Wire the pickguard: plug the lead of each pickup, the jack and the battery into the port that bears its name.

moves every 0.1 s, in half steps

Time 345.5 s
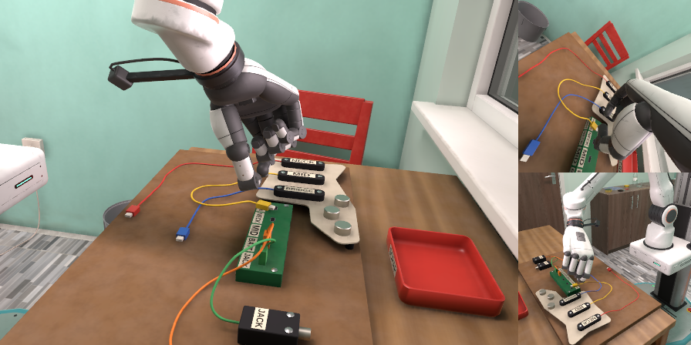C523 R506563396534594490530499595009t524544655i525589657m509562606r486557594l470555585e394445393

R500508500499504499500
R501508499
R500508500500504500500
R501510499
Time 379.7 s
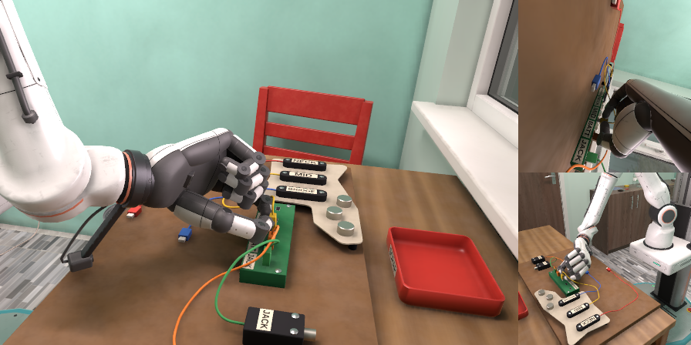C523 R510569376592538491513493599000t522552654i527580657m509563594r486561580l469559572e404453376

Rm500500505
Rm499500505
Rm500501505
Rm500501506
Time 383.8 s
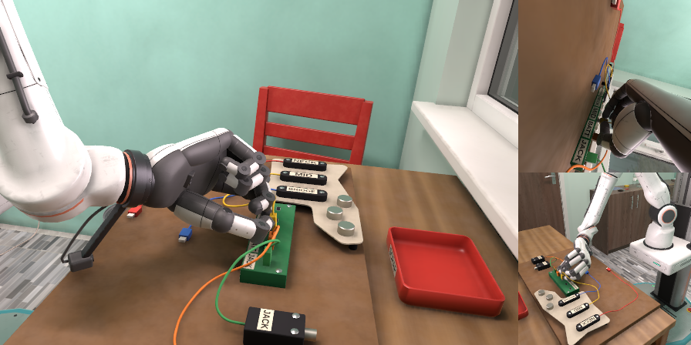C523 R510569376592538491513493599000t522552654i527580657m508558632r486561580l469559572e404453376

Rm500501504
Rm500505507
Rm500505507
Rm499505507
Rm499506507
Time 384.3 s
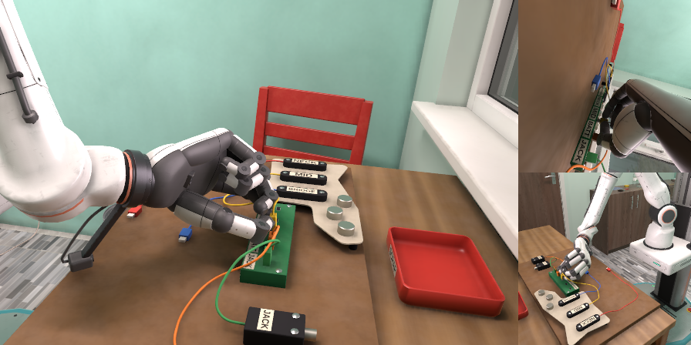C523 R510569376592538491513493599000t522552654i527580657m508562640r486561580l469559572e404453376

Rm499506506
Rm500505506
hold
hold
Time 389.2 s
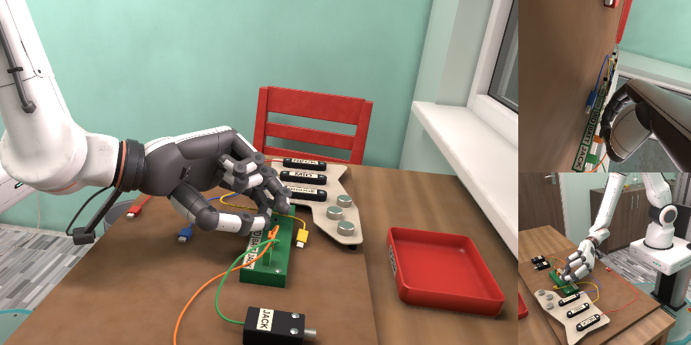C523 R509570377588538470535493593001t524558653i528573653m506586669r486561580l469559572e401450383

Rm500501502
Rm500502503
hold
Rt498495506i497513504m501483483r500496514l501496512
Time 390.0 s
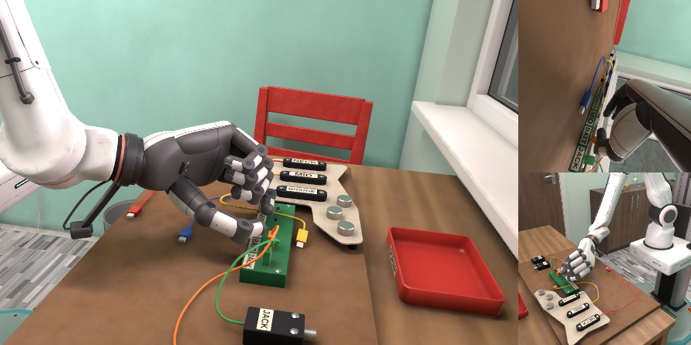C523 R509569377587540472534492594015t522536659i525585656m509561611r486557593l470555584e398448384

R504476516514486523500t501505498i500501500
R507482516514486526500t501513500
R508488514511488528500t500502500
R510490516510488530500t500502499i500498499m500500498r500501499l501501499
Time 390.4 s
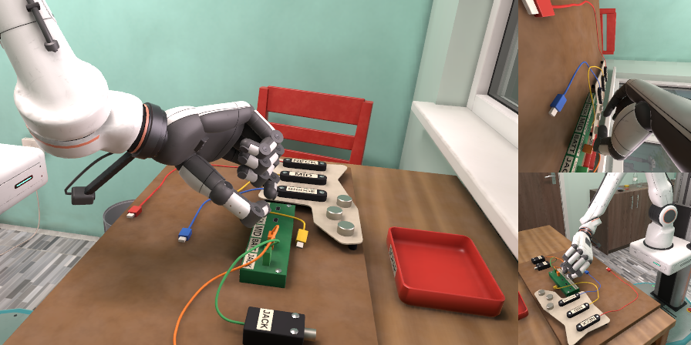C523 R510565382579559485526488596011t524542655i525586656m509562606r486557593l470555584e394446387

R511492517508490531500t500503500i500501500m499500500r500500501l501500500
R511494517507492533500m500500501r500500501
R511496520504494533500t501506500i500501501m500500501r500500501l500500501
R511498517501496533500t501501499
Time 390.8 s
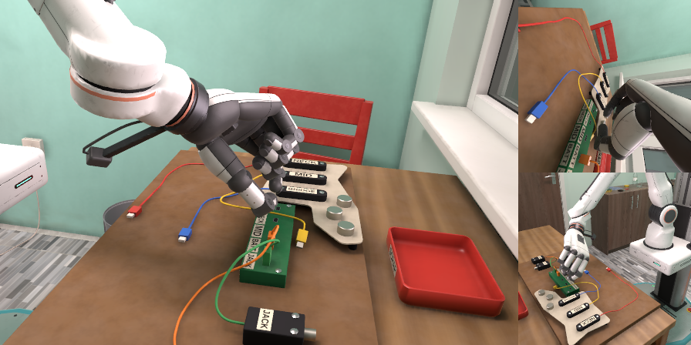C523 R512564386566575493523489597009t524544655i526587656m509562606r486557594l470555584e396447388

R511500514501498533500t500502499i500497499m500500498r500500498l500501498
R511504511498502533500t500499500i500501500m500499500r500500499l501500500
R510508510497504531500t500502500i500499499m500500499l500500499
R507506507495506527500t500501501i500501501m500500501r500500501l500500501
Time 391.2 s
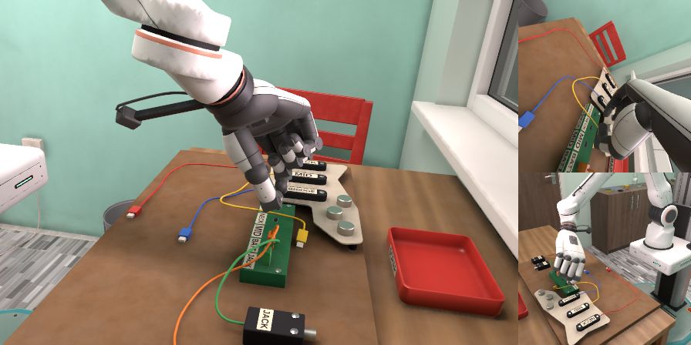C523 R514566389543590492525497597007t525545654i526586656m509561605r486557593l470556584e401449389

R501504501497504517500t500501500i500499500
Rt500503499i500497499m500500498r500500498l501500498
R497498500500500500500t500501500i499500500m500500501r500500501l501500500
Rm500500501r500500501
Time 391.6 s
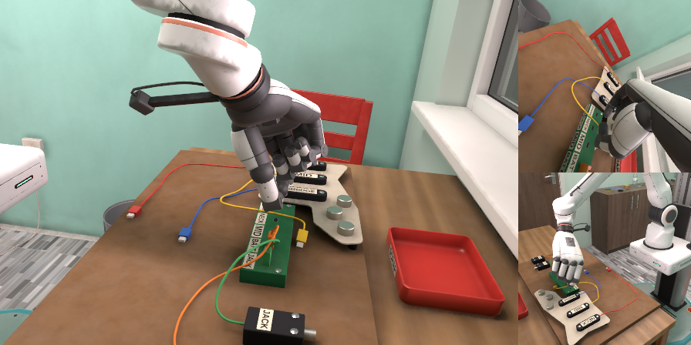C523 R514567389536593490527500596004t525548654i526585656m509562604r486557592l470556583e403450389

hold
R500502500i500501500l500500501
R501506499
R501510499
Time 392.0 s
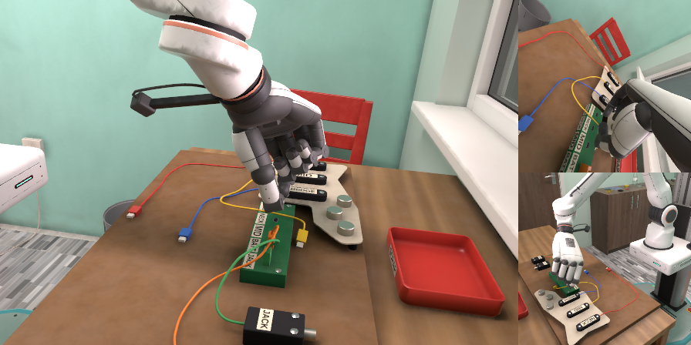C523 R515568389536593490527500596005t525548654i525587657m509562606r486557594l470556585e404450389

R501508499
R501508499
R501508499
R500510500
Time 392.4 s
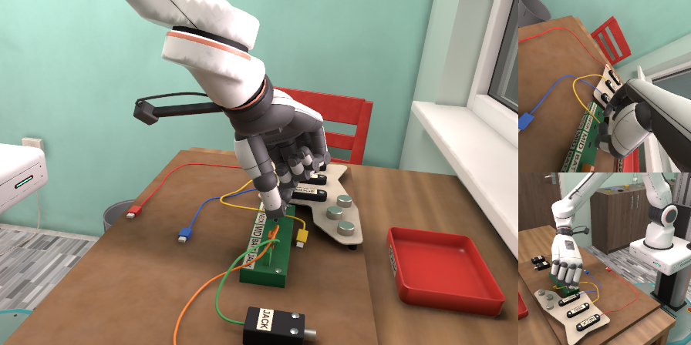C523 R515570389536593490527500596005t525548654i525587657m509562606r486557594l470556585e406451388

R500508500
R500506500
R500504500
R500504500
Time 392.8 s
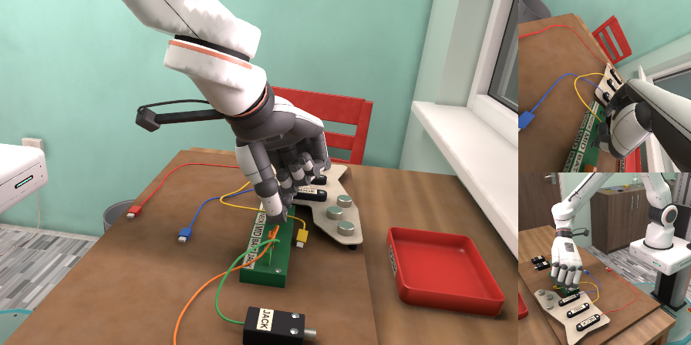C523 R516572389536593490527500596005t525548654i525587657m509562606r486557594l470556585e407452388

hold
R497504500
hold
R497498500i500500501
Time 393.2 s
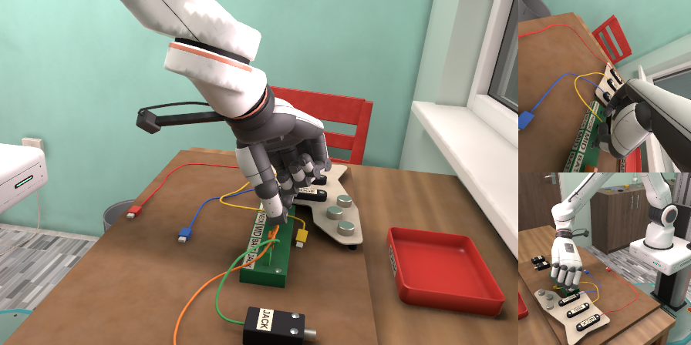C523 R516573389536593490527500596005t525548654i525586656m509562606r486557594l470556585e407452388

Rt500501499i500499500m500500499r500500499l500500499
Rt500504499i500497499m500500497r500500497l500500497
Rt500506498i501495498m500499495r500500496l501500496
Ri501495498m500500495r500500496l501501496
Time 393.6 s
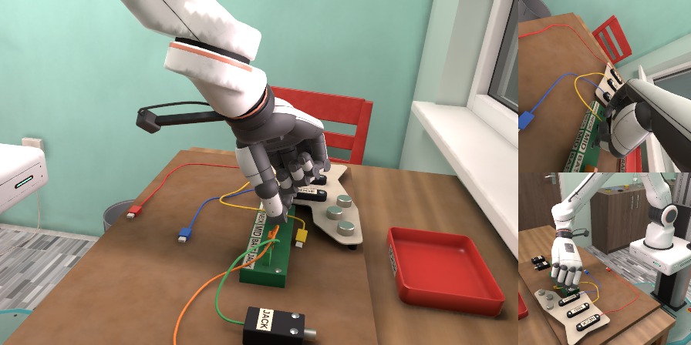C523 R516573389536593490527500596000t525551653i526584655m509561603r486557591l470556582e407452388

Rm500500495r500500496l501501496
Rt499498502i499500502m500501505r500500504l500499504
R499498499t500501502i500498502l500499505
Rt500502502
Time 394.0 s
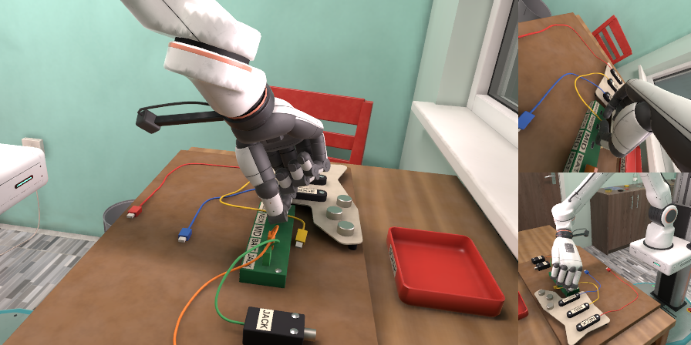C523 R516573389536593490527500596000t524552654i526581656m509561604r486557593l470555584e407452388

Rt500504501i500496501
R497500500t500504500i500496500
Rt499504500i500496501
Rt500500499i500499500
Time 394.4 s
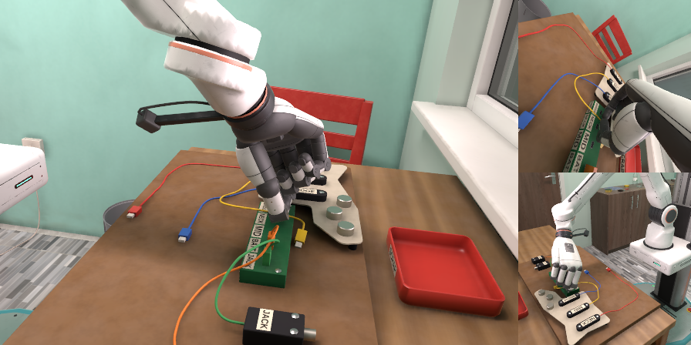C523 R516573389536593490527500596000t525557655i526577656m509562605r486557594l470555585e407452388

Rt500502499i500497499m500500498r500500498l500500499
Rt501505497i501495497m500499495r500500496l501500496
Rt501506497i501494497r500500496
Rm500500495r500500496l501501496
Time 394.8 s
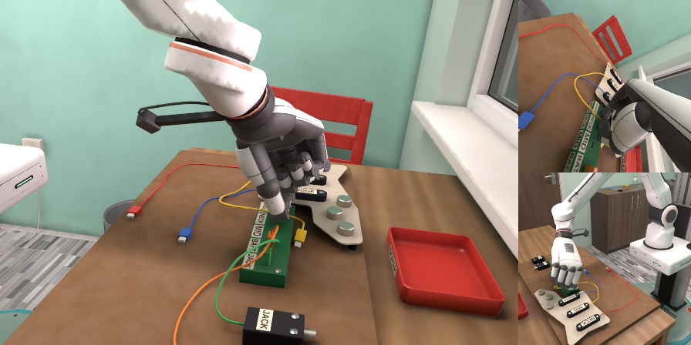C523 R516573389536593490527500596000t525558654i527575656m509561601r486557591l470556581e407452388

Rm500500495r500500496l501501496
Rr500500496
Rm500500496r500501496l500501497
Rm500500496r500501496l500501497
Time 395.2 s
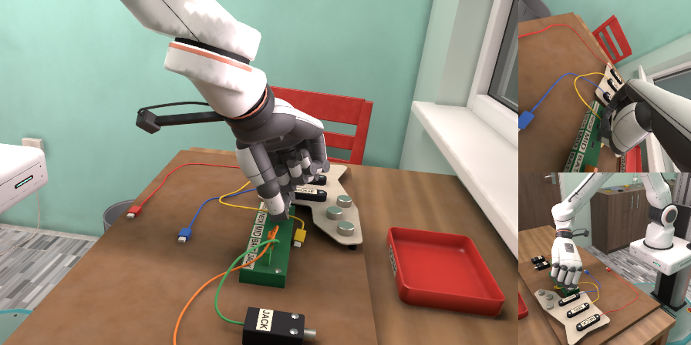C523 R516573389536593490527500596000t525558654i527575656m510561596r486557586l470557577e407452388

Rm500500496r500501496l500501497
Rm500500496r499501496l500501497
Rm500501497l500501497
Rm500501497r499502498l500501498
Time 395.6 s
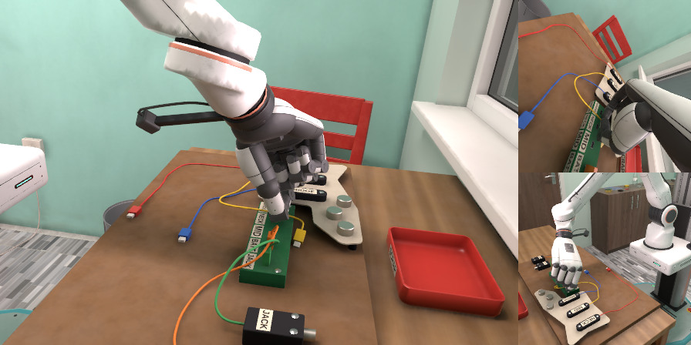C523 R516573389536593490527500596000t525558654i527575656m510562591r486558581l469558573e407452388

Rm499502498l500501499
Rr500502499
Rr500502499
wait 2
R499494499
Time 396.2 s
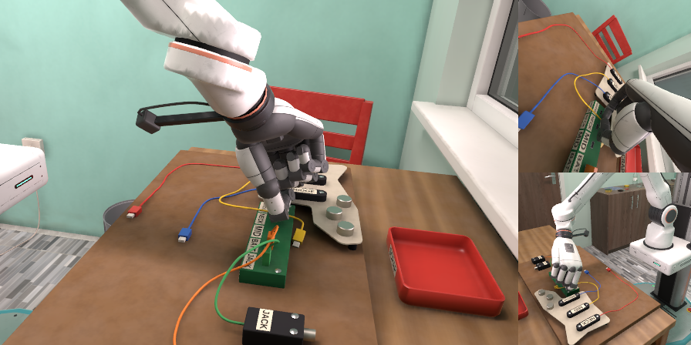C523 R516573389536593490527500596000t525558654i527575656m509564589r486561580l469559572e407452388

R499490499
R499484501
R499480501
R497478500
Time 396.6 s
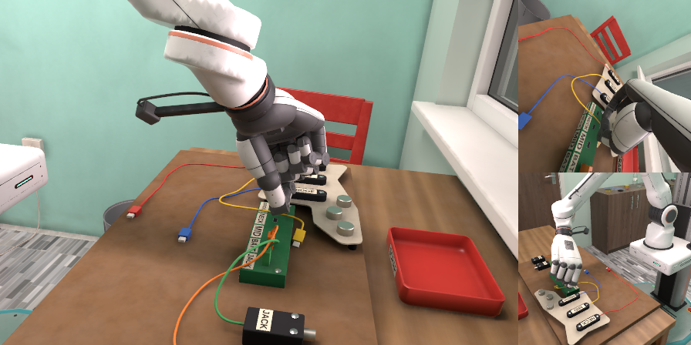C523 R516570389536593490527500596000t525558654i527575656m509564589r486561580l469559572e406451388

R494478500t500503499i500498499m500501498r499501498l500501499
R492480500t500501500i500500501m500500501r500500501l500500501
R490482501t500499500i501500500m500499504r500499503l501498503
Rt500500499i500500499m500498506r500498505l501498504
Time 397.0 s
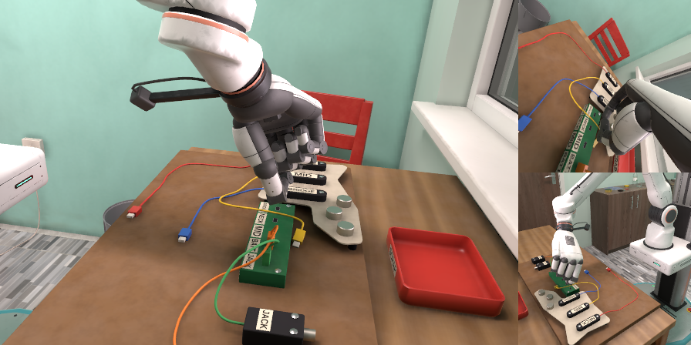C523 R514566389536593490527500596000t524557654i527576656m509563591r486560582l469558574e403450389

R497496500t500501499i500499499m500499505l501498504
Rm500500504r500499503
Rt500503499i500497499
R497498500501500501500t501504498i501496498m500500501r501500500
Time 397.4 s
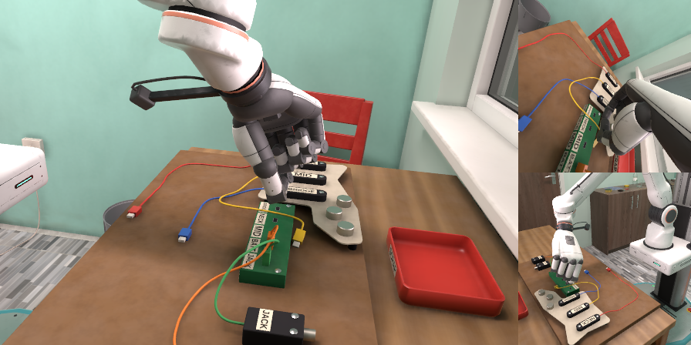C523 R514566389536593490527500596000t524558653i526576656m509563595r486559585l469557577e403449389

R500496500507500513500t500501499i500499499m500500502r500500501l501500501
R503498497512498524500t500494500i499506500m500500503r500500503l501498504
R506502494512498530500t500489501i499510501m500500503r499500505l501498505
R507504496511500531500i499509501m500500503r499501505l501498504
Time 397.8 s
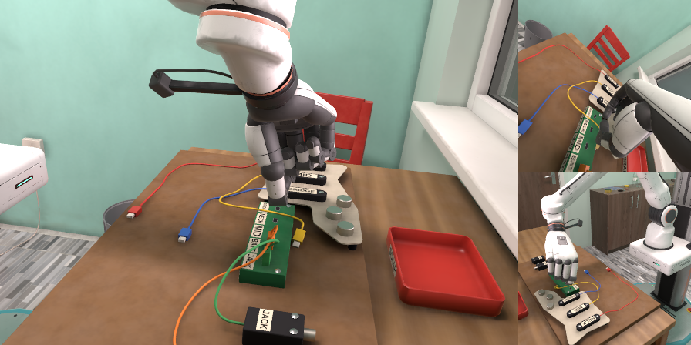C523 R515566389519598498526497596001t524551654i526583656m509562598r486559589l470555581e410454386

R507504496511500531500m500500503r500500503l500500503
R507506496510500530500m500500503r500500503l500500502
R507508496507500530500m500500503r500499502l500501502
R509510497505498531500m500500503
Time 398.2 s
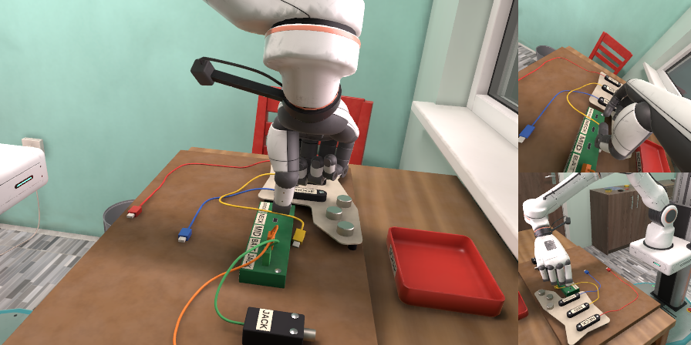C523 R515568389498600504527496596006t524547654i525586657m509562602r486559592l469555584e421464383

R509512497504500533500m500500503r500499501
R507514499502500531500m500500503r500499501
R504516499500500520500
R501516499
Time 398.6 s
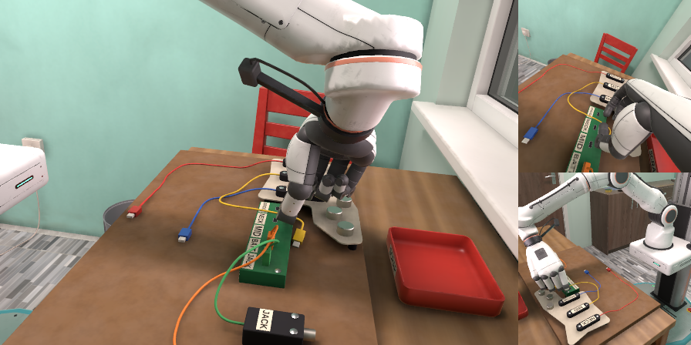C523 R516572389477597506527500596005t524547654i525587657m509562605r486557594l469556585e432477381

R499506499500500500500
hold
hold
R497500500
R497502500
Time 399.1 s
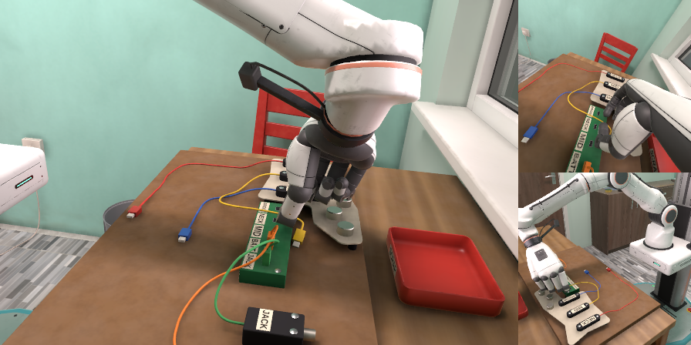C523 R515573389477597506527500596005t524547654i525587657m509562605r486557594l469556585e432478380

R500504500
R500504500
hold
R497502500
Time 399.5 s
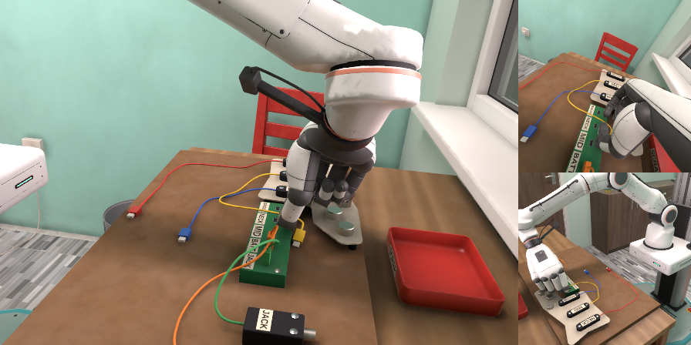C523 R516574389477597506527500596005t524547654i525587657m509562605r486557594l469556585e433478380

R497504500
hold
R500502500
R500504500
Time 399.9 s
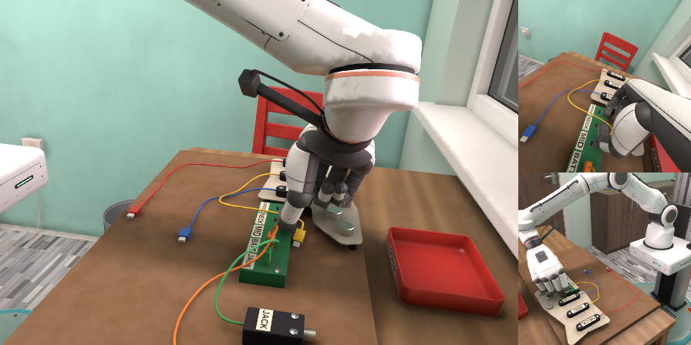C523 R516574389477597506527500596005t525547654i525586656m509562605r486557594l469556585e433478380

R497498500
R497498500t500502500i500498500m500500499r500500499l501500499
Rt500505498i500495498m500499495r500500496l501500496
Rt500506498
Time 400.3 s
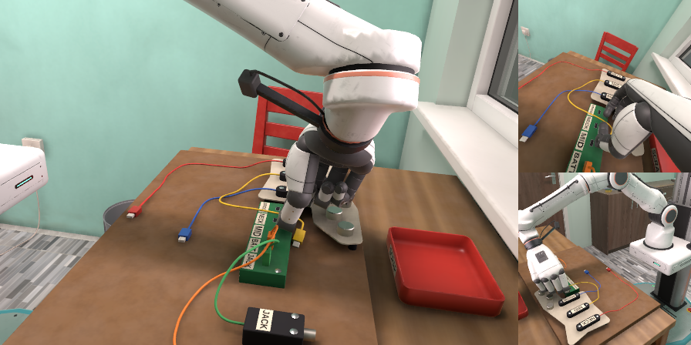C523 R516574389477597506527500596002t525549654i526584656m509562604r486557592l470556583e433478380

Ri500495498m500500495r500500496l501501496
Ri500498499m500500495r500500496l501501496
Rt500496502i500502502m500500503r500500503l500500503
R499500501t500501503i500499503m499500507r500500506l500499505
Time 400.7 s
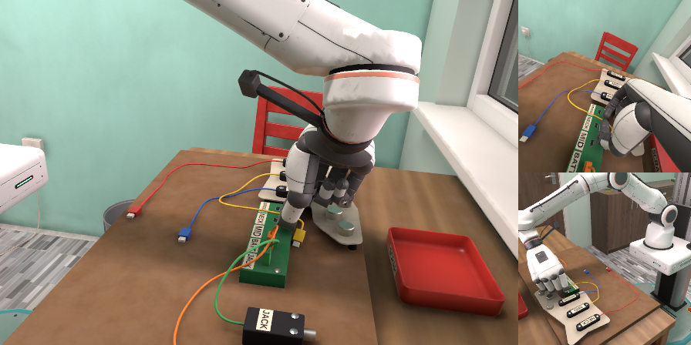C523 R516574389477597506527500596000t525553653i526581654m509561598r486557588l470556579e433478380

R499502501t500502502i500498502
Rt500504501i500496501
Rt499504500i500495500m500501501
Ri500495500
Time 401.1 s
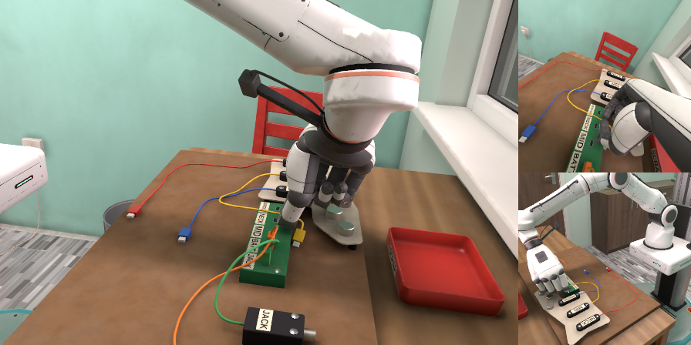C523 R516574389477597506527500596000t525555654i526579657m509561605r486557594l470556584e433478380

Rt499503500
Rt500503500i500497500
Ri501495500
Rt500503500
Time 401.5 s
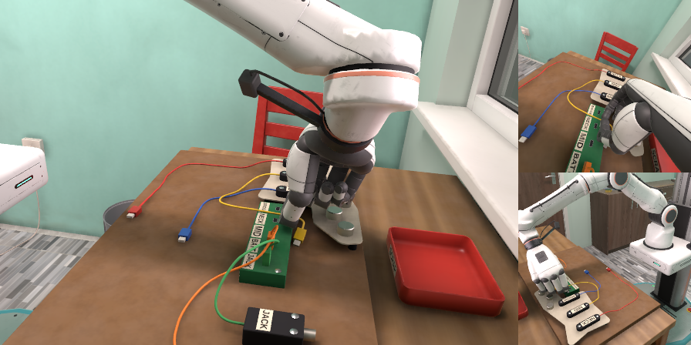C523 R516574389477597506527500596000t525558654i527574657m509562605r486557594l470556584e433478380

Rt500504500i501495499
hold
Rt500502499i500497498r500500499
Rt501504497i501494496m500500496r500500496l500500497
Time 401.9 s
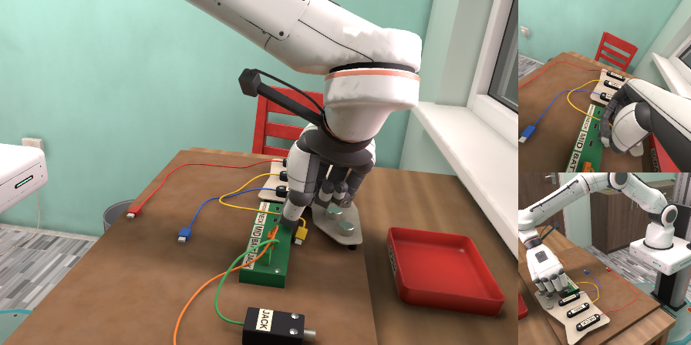C523 R516574389477597506527500596000t525558655i527574657m509562605r486557594l470556584e433478380

Rt500507496i501492495l501500496
Rt501507497m500500495r500500496l501501496
Rm500500495r500500496l501501496
Rr500500496
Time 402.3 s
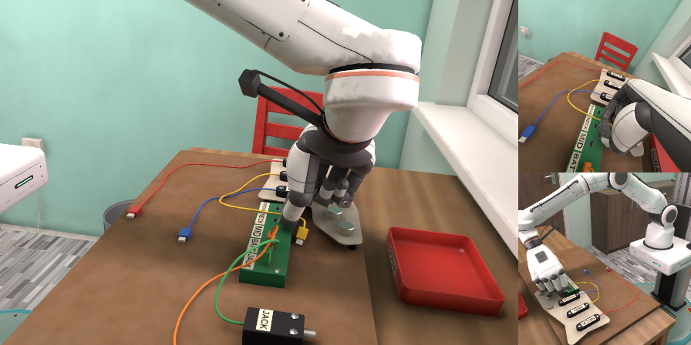C523 R516574389477597506527500596000t524558654i527574657m509562599r486557588l470557579e433478380

Rm500500496r500501496l501501497
Rm500500496r500501496l500501497
R497500500m500500496r500501496l500501497
R497494500m500500496r499501496l500501497
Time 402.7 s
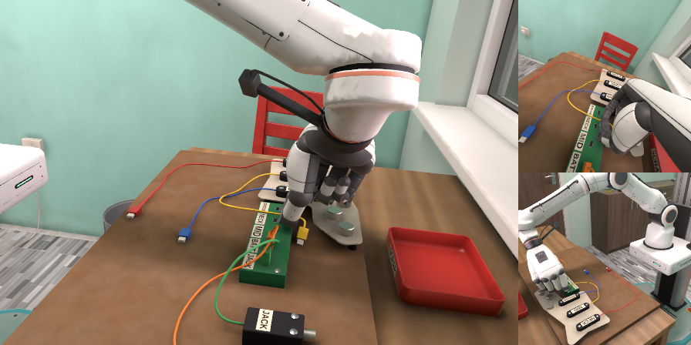C523 R516574389477597506527500596000t524558654i526574657m509562594r486558583l470558575e433478380

R497488500m500500496r499501497l500501497
R497484500t500505498i501494497m500501496r499501497
R497482500t500503499i501496498r500502498l500501499
R497480500m500501501r500502500l500500501
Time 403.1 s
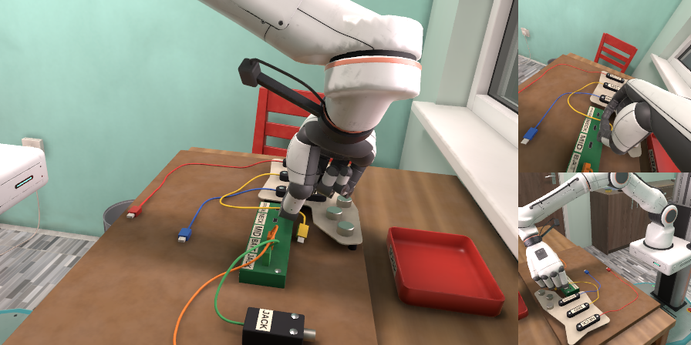C523 R516572389477597506527500596000t524558655i526574657m509563590r486559580l469559573e432477381

R496478501m500500503r500501502l501499502
R494478500
R494484500m500500502r500500502
Rl501500501
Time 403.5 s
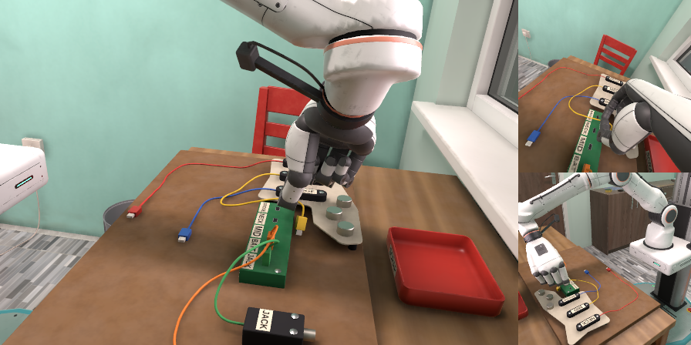C523 R515567389477597506527500596000t525558655i527574657m509563593r486560583l469558575e431475381

R499498499501500501500r500500501
hold
hold
R499492501
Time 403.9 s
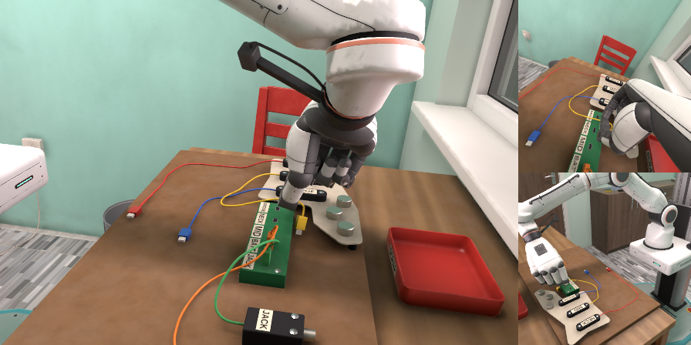C523 R515567389476597507527500596000t525558655i527574657m509563593r486560583l470558575e431476381

R500486500
R500480500m500500501
R500478500
R500478500
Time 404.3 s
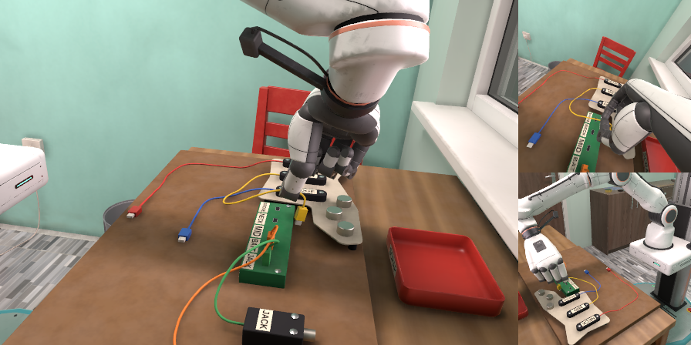C523 R515563389477597507527500596000t525558655i527574657m509563594r486560583l470558575e431475381

R497482500
R497490500
hold
hold
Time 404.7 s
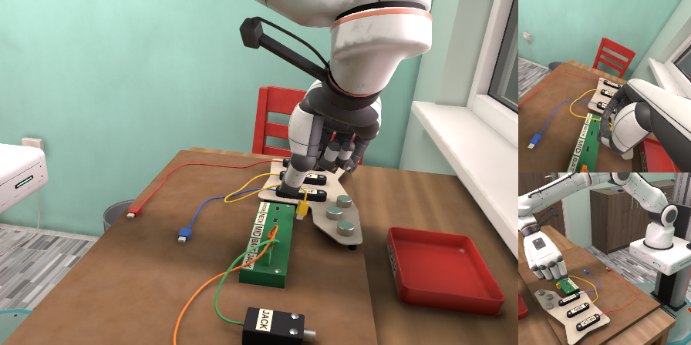C523 R515562389476597507527500596000t525558655i527574657m509563594r486560583l470558575e430474381

R497498500
R497496500
R499490499
R497486494
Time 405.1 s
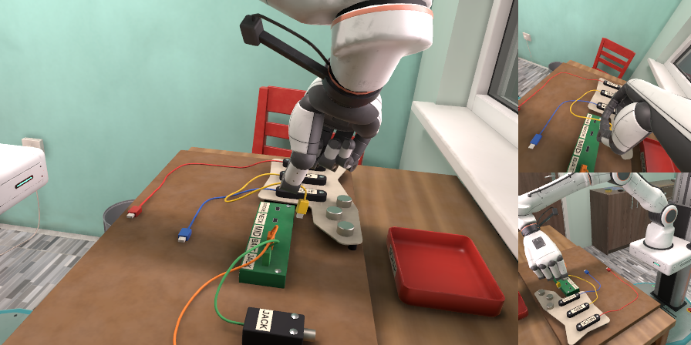C523 R515560389476597507527500596000t525558655i527574657m509563594r486560583l470558575e430474381

R490484490
R486486486
R482490481
R479498481
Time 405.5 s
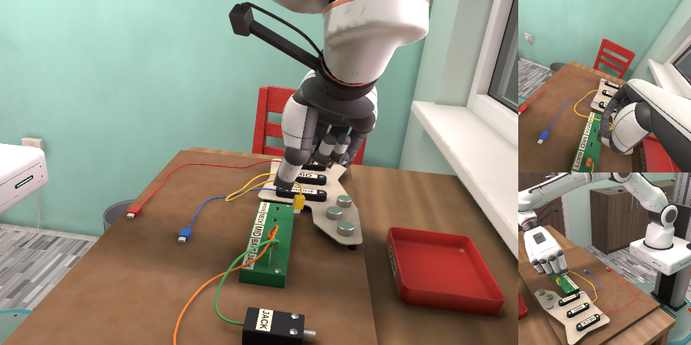C523 R513558386477597507527500596000t525558655i527574657m509563594r486560583l470558575e428472380

R479504484
R480508486
R489512491
R494512497
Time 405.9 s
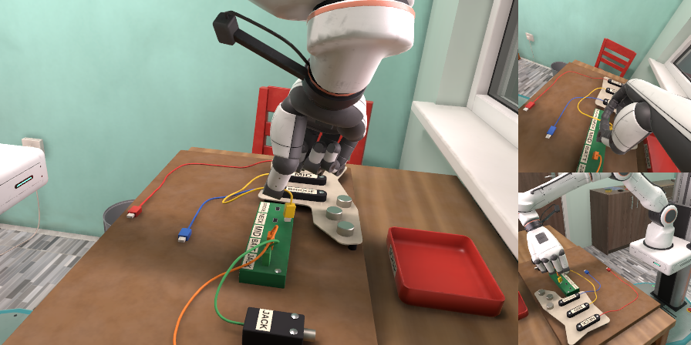C523 R509561383477597507527500596000t525558655i527574657m509563594r486560583l470558575e426470379

R497510506
R497510511
R498510516
R500512517
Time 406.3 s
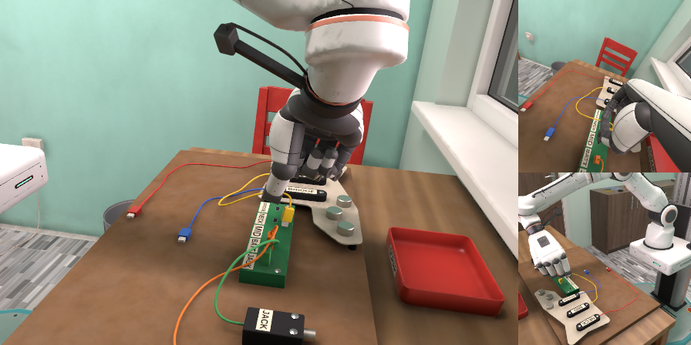C523 R509563386476597507527500596000t525558655i527574657m509563594r486560583l470558575e427471380

R498514518
R497516517
R497516517
R497516517
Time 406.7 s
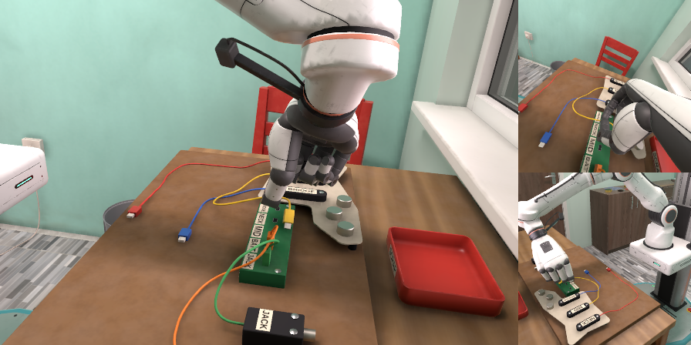C523 R509567389476597507527500596000t525558655i527574657m509563594r486560583l470558575e427471381

R496514516
R496514513
R496508507
hold
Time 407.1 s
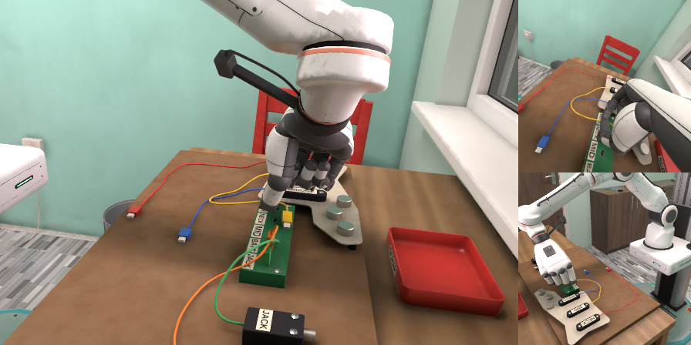C523 R509570392476597506526500596000t525558655i527574657m509563594r486560583l470558575e427471382

hold
hold
R497504503
R496508504
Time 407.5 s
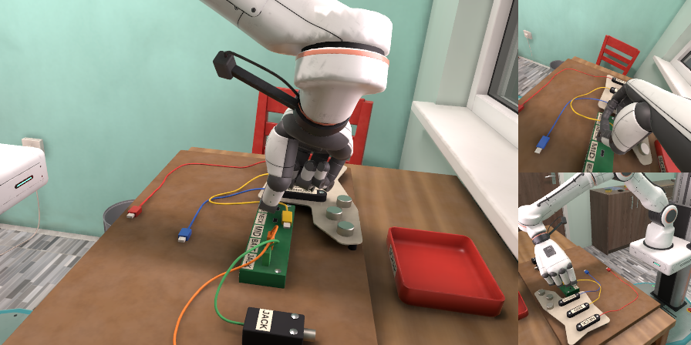C523 R509571392476597507527500596000t525558655i527574657m509563594r486560583l470558575e427471382

R496510504
R496508504
R494506503
R496504501
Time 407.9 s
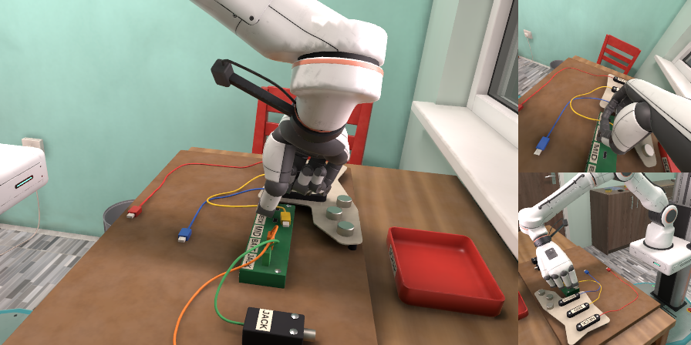C523 R508573393476597507527500596000t525558655i527574657m509563594r486560583l470558575e428471382

hold
hold
hold
Rt500501499i500497498m500499501r500499501l501500501
Rt500496500i499504499m500500503r500499503l501499502
